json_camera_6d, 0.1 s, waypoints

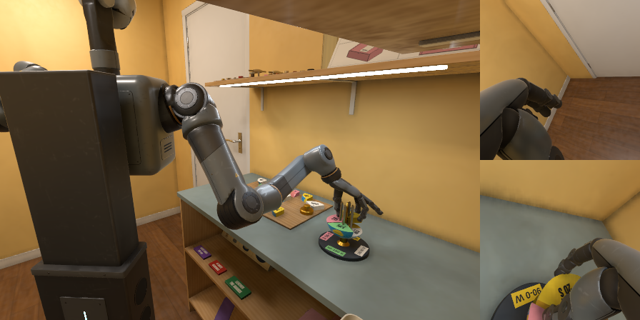R 362 183 818, -2 98 22, 99 5 -16, 74, tips 18 30 126, 27 87 125, 6 153 101, -16 85 121. L -762 -168 1037, 3 97 25, -6 25 -97, 96, tips 17 13 122, 29 -106 123, 6 -107 125, -18 -107 121. Base. Camera 495, -1 -97 -25
{"right": {"position": [0.362, 0.183, 0.818], "rotation": [0.171, -0.212, 0.962, 0.985, 0.053, -0.164], "gripper": 0.074, "thumb": [0.018, 0.030, 0.126], "index": [0.027, 0.087, 0.125], "middle": [0.006, 0.153, 0.101], "ring": [-0.016, 0.085, 0.121]}, "left": {"position": [-0.762, -0.168, 1.037], "rotation": [0.998, -0.011, -0.060, -0.055, 0.248, -0.967], "gripper": 0.096, "thumb": [0.017, 0.013, 0.122], "index": [0.029, -0.106, 0.123], "middle": [0.006, -0.107, 0.125], "ring": [-0.018, -0.107, 0.121]}, "base": [0.000, 0.000, 0.000]}

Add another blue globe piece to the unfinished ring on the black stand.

{"right": {"position": [0.360, 0.187, 0.819], "rotation": [0.119, -0.206, 0.971, 0.993, 0.043, -0.113], "gripper": 0.087, "thumb": [0.009, 0.015, 0.123], "index": [0.027, 0.084, 0.124], "middle": [0.006, 0.153, 0.101], "ring": [-0.016, 0.090, 0.121]}, "left": {"position": [-0.761, -0.168, 1.037], "rotation": [0.998, -0.016, -0.059, -0.053, 0.247, -0.968], "gripper": 0.096, "thumb": [0.017, 0.013, 0.122], "index": [0.029, -0.106, 0.123], "middle": [0.006, -0.107, 0.125], "ring": [-0.018, -0.107, 0.121]}, "base": [0.000, 0.000, -0.001]}
